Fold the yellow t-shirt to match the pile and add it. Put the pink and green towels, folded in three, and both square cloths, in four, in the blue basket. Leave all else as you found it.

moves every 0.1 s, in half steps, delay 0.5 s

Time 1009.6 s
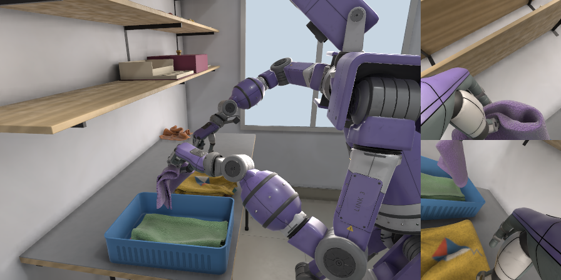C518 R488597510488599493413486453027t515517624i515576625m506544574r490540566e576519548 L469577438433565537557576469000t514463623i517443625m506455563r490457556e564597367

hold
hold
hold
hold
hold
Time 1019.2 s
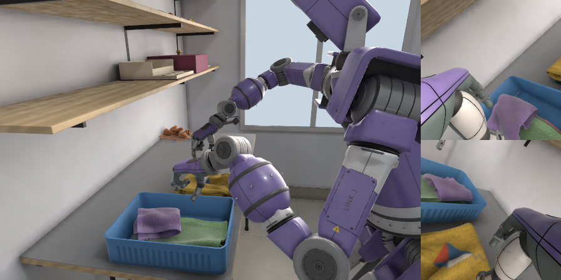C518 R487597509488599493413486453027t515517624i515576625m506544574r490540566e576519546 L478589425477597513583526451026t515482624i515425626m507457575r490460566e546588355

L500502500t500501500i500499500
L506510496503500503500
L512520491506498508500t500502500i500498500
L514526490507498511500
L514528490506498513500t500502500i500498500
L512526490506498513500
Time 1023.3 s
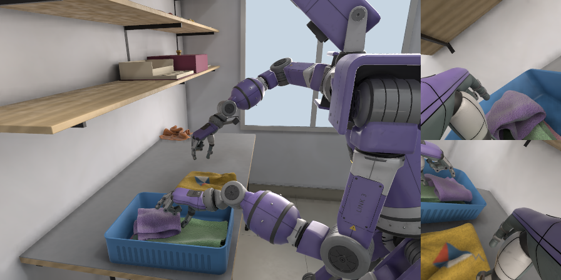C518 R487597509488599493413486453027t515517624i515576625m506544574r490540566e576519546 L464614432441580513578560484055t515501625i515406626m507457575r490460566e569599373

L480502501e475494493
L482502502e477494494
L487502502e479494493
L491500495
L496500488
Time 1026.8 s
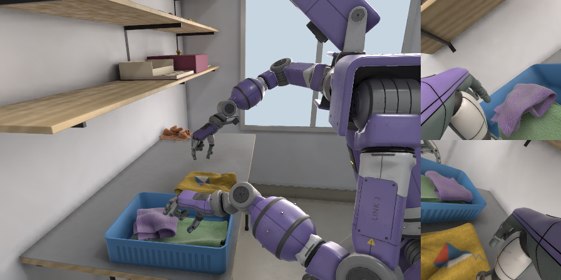C518 R487597508488599493413486453027t515517624i515576625m506544574r490540566e576519546 L475606418449585516580553473042t515493625i515414626m506457574r490460566e566592346

L524474504496514488500t500499500i500502500m500500501
L518478502497512490500t499501500i499497500
L510488501498508495500r500500501
hold
hold
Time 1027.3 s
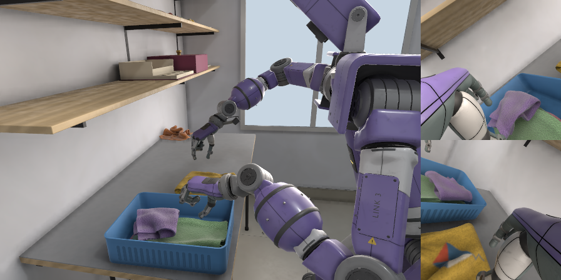C518 R487597508488599493413486453027t515517624i515576625m506544574r490540566e576519546 L485597420459589519580545461029t516484624i516424625m506457573r490460565e561587338

hold
L493510502503494503500t500501500i500498500
L485520505504488508500t500503500i500497500
L483524507503486510500
L483524507503486510500i500498500
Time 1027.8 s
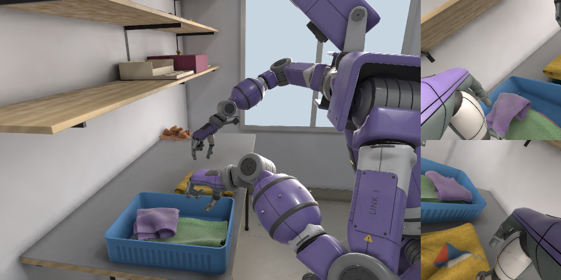C518 R487597509488599493413486453027t515517624i515576625m506544574r490540566e576519546 L488595420464591520580541456032t515486624i515421625m506457574r490460566e557584336

L483526505503486510500t500502500
L483524505503488510500t500502500i500498500
L481526506505488510500
L481524506505486510500t500502500i500498500
L483524507503486510500t500502500i500498500
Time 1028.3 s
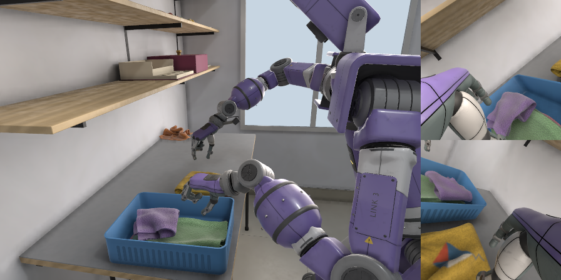C518 R487597509488599493413486453027t515517624i515576625m506544574r490540566e576519546 L484599421457588518581547464036t515488624i515418625m506457574r490460566e562589341

L483524507503486510500
L483526507503486510500t500502500i500498500
L485524505504488508500
L490514503502492505500
L496504501
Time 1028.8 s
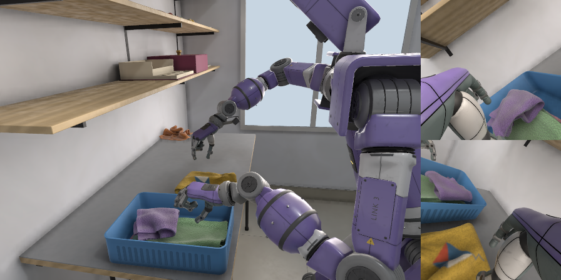C518 R487597509488599493413486453027t515517624i515576625m506544574r490540566e576519546 L479606423447584515580555476039t515491624i515416625m506457574r490460566e569595351

hold
hold
L489506507
L478512513
L472516520499500502500
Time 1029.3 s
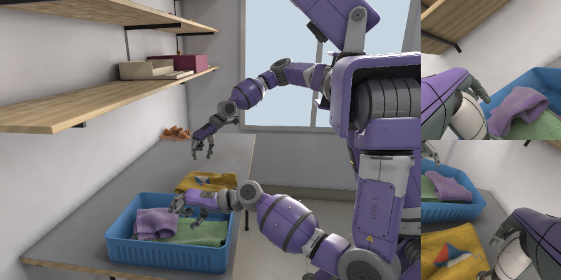C518 R487597509488599493413486453027t515517624i515576625m506544574r490540566e576519546 L475610424442580513579560484042t515492624i515414625m506457574r490460566e573597358

L469516521e476500521
L468516518
L472514513
L475510510
L475506506
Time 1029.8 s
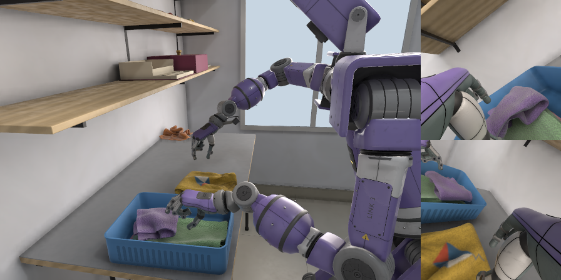C518 R487597509488599493413486453027t515517624i515576625m506544574r490540566e576519546 L471612426441580512578560484042t515492624i515414625m506457574r490460566e571598362

L475506504
L478506503
L483504500
L486502497t500499500i500501500
L487500493
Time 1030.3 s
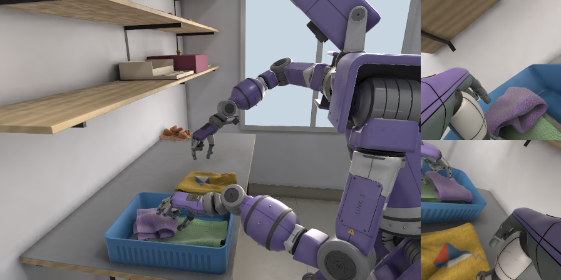C518 R487597509488599493413486453027t515517624i515576625m506544574r490540566e576519546 L464615429441580512578560484042t515492624i515414625m506457574r490460566e565598366

L488500492
L491500490t500499500i500501500
L494500492t500497500i500504500
L500502494
L503504497t500491500i501510500m500500498r500500498
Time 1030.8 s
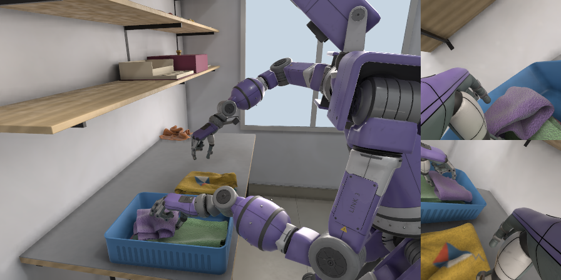C518 R487597509488599493413486453027t515517624i515576625m506544574r490540566e576519546 L459616429441580512578560484041t515492624i515415625m506457574r490460566e561597367

L505504498t500496500i500504500m501500500r500500501
L507504498t500496500i500505500m501500500r500500501
L507504498t500497500m500500501r500500501
L504504499i500504500
L504502499t500496500i500504500
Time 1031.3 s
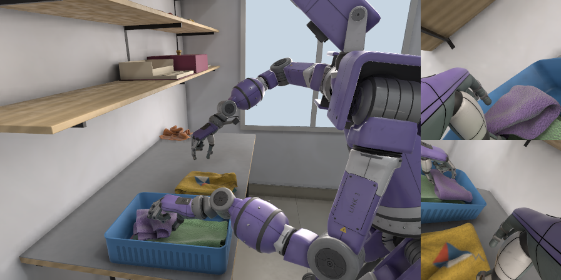C518 R487597509488599493413486453027t515517624i515576625m506544574r490540566e576519546 L458617427441580512578560484035t515488624i515420625m506457574r490460566e561597366

L507504498t500496500i500504500
L507504498t500496500i500504500
L504504499t500496500i500504500
L504504499t500496500i500504500
L507504498t500494500i500504500
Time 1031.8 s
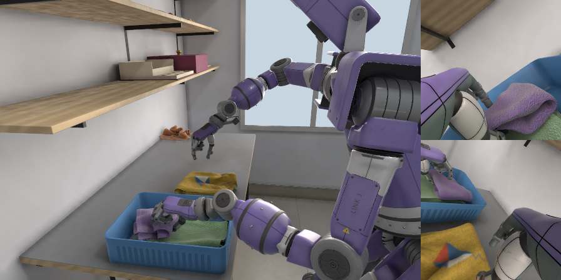C518 R487597509488599493413486453027t515517624i515576625m506544574r490540566e576519546 L459618427441580512578560484026t515482624i515426625m506457574r490460566e563597366

L507502498t500496500i500505500
L504502499t500494500i500507500
L504504499i500505500
L505504498t499496500i500506500
L504502499t500496500i501505500
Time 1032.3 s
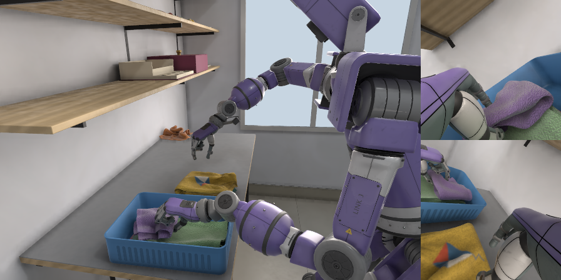C518 R487597509488599493413486453027t515517624i515576625m506544574r490540566e576519546 L461619427441580512578560484017t515476624i515431625m506457574r490460566e564597365

Lt500495500
Lt500498499
Lt501489497i502512496m500500498r500500498
Lt502481494i503521493m500500497r500500497
Lt502477492i504524490m500500497r500500497
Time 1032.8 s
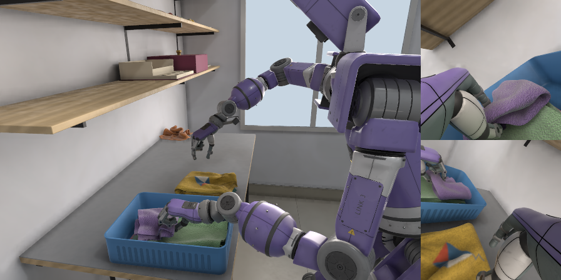C518 R487597509488599493413486453027t515517624i515576625m506544574r490540566e576519546 L462619426441580512578560484009t515471625i515437626m506457574r490460566e566598365

Lm500500497r500500497
Lt502479492m500500497r500500497
Lm500500497r500500497
Lt502479492m500500497r500500497
Lm500500497r500499497
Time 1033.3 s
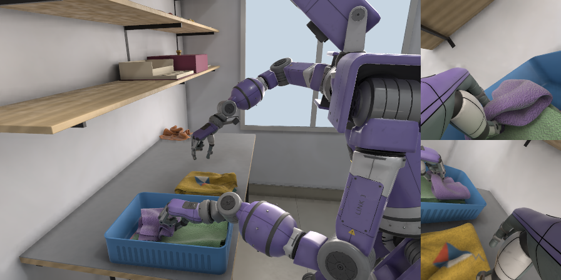C518 R487597509488599493413486453027t515517624i515576625m506544574r490540566e576519546 L462619426441580512578560484001t515466624i516444625m506456572r490460564e566598365

Lm500500497r500499497
L500498500m500500497
L498490499501500498500m500500497r500499498
L497480501499500496500
L497472503498502495500m500499498r500499499e476492485
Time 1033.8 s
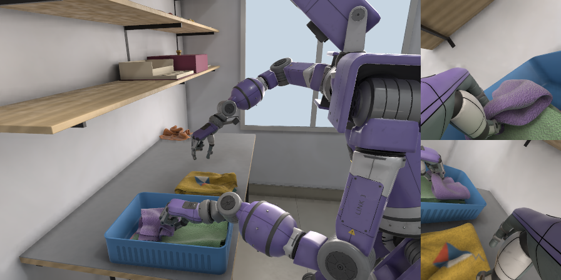C518 R487597509488599493413486453027t515517624i515576625m506544574r490540566e576519546 L462619426441580512578560484001t515466624i516444625m506456567r490459559e566598365

L496468505498502493500r500499499e473492486
L497466503498500493500e473492492
L497464503498500493500
L494462504
L494464506500500494500
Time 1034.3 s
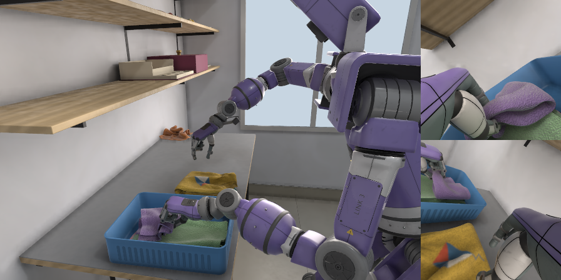C518 R487597509488599493413486453027t515517624i515576625m506544574r490540566e576519546 L462616427443581512579558483001t515466624i516444625m506456564r490458556e563597364

L491464507498498489500
L488462510497498486500
L486462514497496484500
L484460515497496484500i504520491
L481458517497496484500
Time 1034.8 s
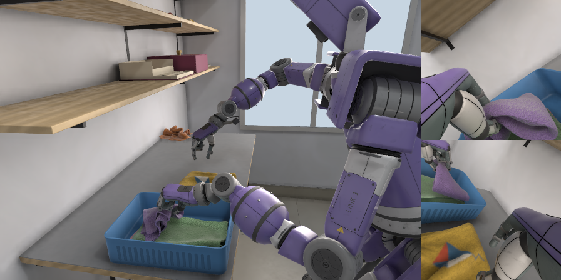C518 R487597509488599493413486453027t515517624i515576625m506544574r490540566e576519546 L461607428448585511583553483001t515466624i516444625m506455563r490457555e556595363

L483460517497496484500e449476531
L485462514497498484500e444468520
L485460512497498484500e440464513
L488462509497498484500e448466513
L490462509498498487500e451464512
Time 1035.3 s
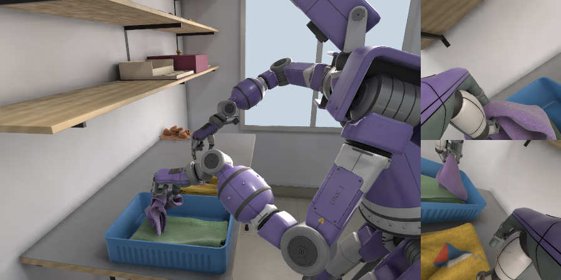C518 R487597509488599493413486453027t515517624i515576625m506544574r490540566e576519546 L457596431460591508590541484001t515466624i516444625m506455563r490457555e545591370

L493462508498498489500e455462507
L492462506498496489500e456462510
L492464506498498487500e461462509
L494466506498498487500t503478492e462460505
L492470504500498489500e469466508
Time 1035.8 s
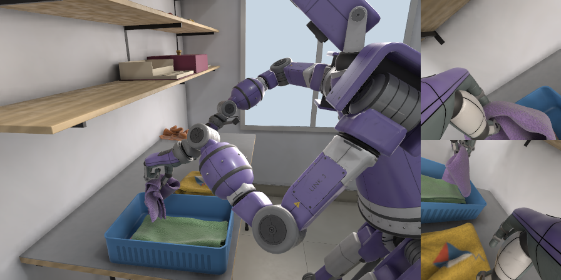C518 R487597509488599493413486453027t515517624i515576625m506544574r490540566e576519546 L455586434472596505595528485001t515466624i516445624m506455563r490457555e531583374

L493478502500498489500e478474513
L497488503
L499494502499500497500
hold
hold
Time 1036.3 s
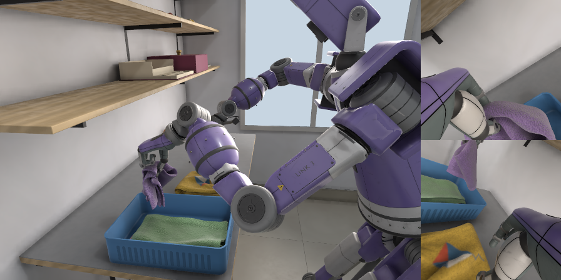C518 R487597509488599493413486453027t515517624i515576625m506544574r490540566e576519546 L453577435483598502598517487001t515466624i516445624m506455563r490457555e520573376

hold
hold
hold
hold
hold
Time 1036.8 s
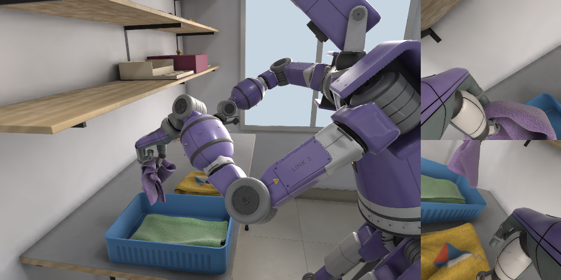C518 R487597509488599493413486453027t515517624i515576625m506544574r490540566e576519546 L453576436486599502598514488001t515466624i516445624m506455563r490457555e519571378

hold
hold
hold
hold
hold
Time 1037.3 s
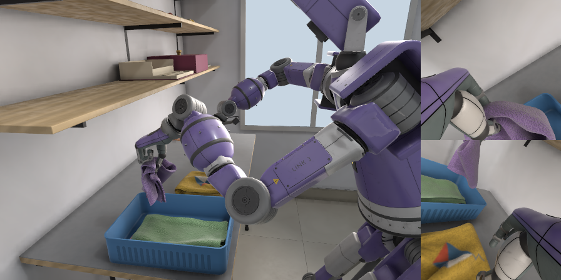C518 R487597509488599493413486453027t515517624i515576625m506544574r490540566e576519546 L453576436486599502598514488001t515466624i516445624m506455563r490457555e519571378

hold
hold
hold
hold
hold
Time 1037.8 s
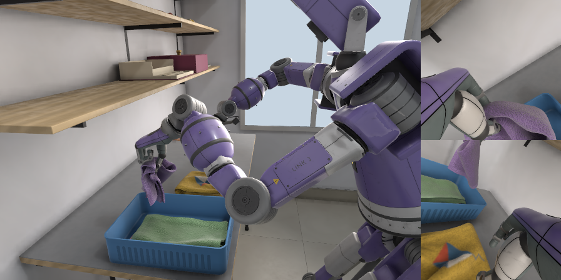C518 R487597509488599493413486453027t515517624i515576625m506544574r490540566e576519546 L453576436486599502598514488001t515466624i516445624m506455563r490457555e519571378

hold
hold
hold
hold
hold
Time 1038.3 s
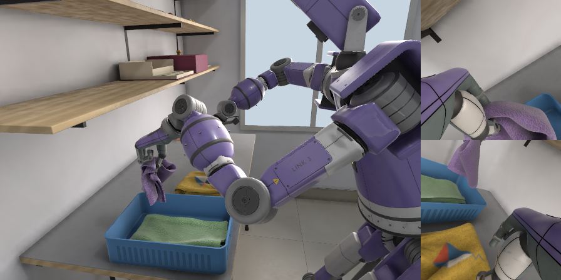C518 R487597509488599493413486453027t515517624i515576625m506544574r490540566e576519546 L453576436486599502598514488001t515466624i516445624m506455563r490457555e519571378

hold
hold
hold
hold
hold
